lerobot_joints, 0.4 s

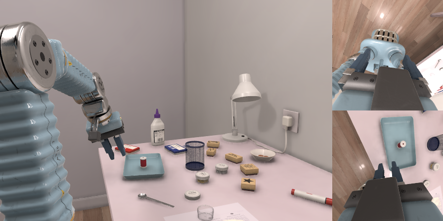R joints 95 -28 51 112 -7 50 -5, 347 -494 748, 11 -41 -90, -58 -77 28, 24. L joints -63 16 -10 73 -10 108 51, 313 -13 920, 0 0 -100, 0 -100 0, 94. Torso joints 235. Camera -321 -80 1010, 72 -67 -18, -68 -73 -2
{"right_j1.pos": 95.4, "right_j2.pos": -28.4, "right_j3.pos": 51.3, "right_j4.pos": 112.4, "right_j5.pos": -7.1, "right_j6.pos": 49.8, "right_j7.pos": -4.7, "right_grip.pos": 26, "left_j1.pos": -62.7, "left_j2.pos": 15.5, "left_j3.pos": -10.0, "left_j4.pos": 73.0, "left_j5.pos": -9.8, "left_j6.pos": 107.7, "left_j7.pos": 51.1, "left_grip.pos": 100, "t1.pos": 235.0}

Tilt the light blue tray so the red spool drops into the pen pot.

{"right_j1.pos": 97.0, "right_j2.pos": -27.5, "right_j3.pos": 52.6, "right_j4.pos": 115.0, "right_j5.pos": -8.1, "right_j6.pos": 46.3, "right_j7.pos": -3.4, "right_grip.pos": 18, "left_j1.pos": -62.7, "left_j2.pos": 15.5, "left_j3.pos": -10.0, "left_j4.pos": 73.0, "left_j5.pos": -9.8, "left_j6.pos": 107.7, "left_j7.pos": 51.1, "left_grip.pos": 100, "t1.pos": 235.0}
